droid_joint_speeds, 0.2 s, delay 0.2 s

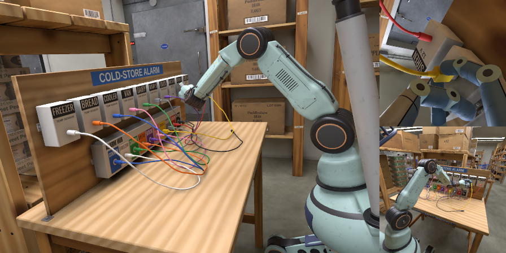R joints 17 23 97 -128 55 56, 616 -358 216, 54 -84 4, 84 54 -2, 19, tips 0 28 102, 13 -2 141, -12 -1 142. Torso joints 81. Base. Camera 106 854 371, 37 -89 -26, -93 -36 -8

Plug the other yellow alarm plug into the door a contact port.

[0.00, 0.02, -0.02, 0.01, 0.00, -0.01, 0.85, 0.000, 0.000, 0.000, 0.000, 0.000, 0.000, 0.000, 0.000, 0.000, 0.000, 0.000, 0.000, 0.00]
